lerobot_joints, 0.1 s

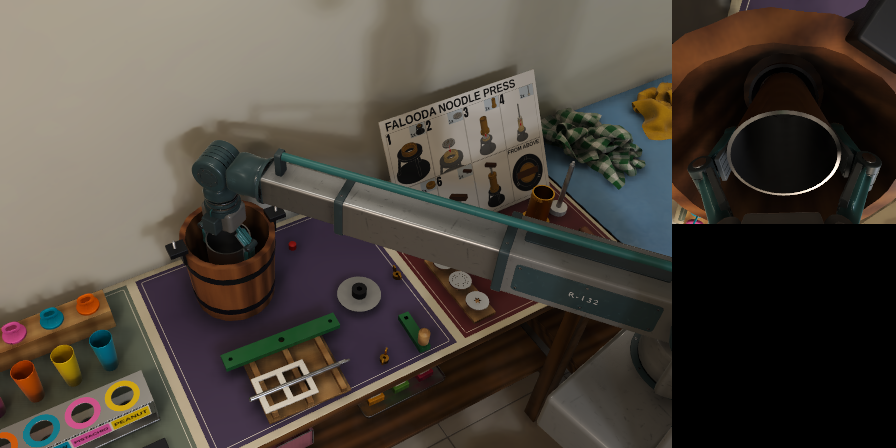R joints -27 89 255 124 0 -89 99, 799 380 133, 0 0 -100, -95 -32 0, 89. Torso joints 669. Base. Camera -62 837 1234, 52 -44 -73, -64 -77 1
{"j1.pos": -26.9, "j2.pos": 88.8, "j3.pos": 255.3, "j4.pos": 124.2, "j5.pos": 0.0, "j6.pos": -88.8, "j7.pos": 98.5, "grip.pos": 93, "t1.pos": 668.6, "forward.pos": 0.0, "left.pos": 0.0, "turn_left.pos": 0.0}

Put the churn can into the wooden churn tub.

{"j1.pos": -26.9, "j2.pos": 88.7, "j3.pos": 255.1, "j4.pos": 124.0, "j5.pos": 0.0, "j6.pos": -88.7, "j7.pos": 98.5, "grip.pos": 83, "t1.pos": 668.7, "forward.pos": 0.0, "left.pos": 0.0, "turn_left.pos": 0.0}
